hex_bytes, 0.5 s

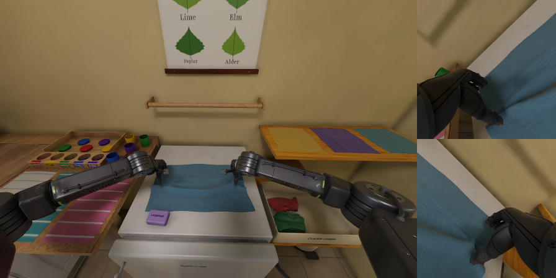R 118 498 430, 0 100 3, 0 -3 100, 72, tips 12 -3 105, 18 82 106, 3 81 106, -11 82 103, -24 82 89. L -212 499 430, 0 100 3, 0 3 -100, 72, tips 12 3 105, 18 -82 106, 3 -81 105, -11 -82 103, -23 -81 89. Base. Head 0 34. Camera 662, 0 57 82, 100 0 0

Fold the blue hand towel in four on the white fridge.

7F77A39168008008000007FF79B7E780185D7E77FF8618017FF8668027FC83F7EC7F886D91280080080000080C8727F480179A7F48007938017FF7928018007B07D1800800800800800
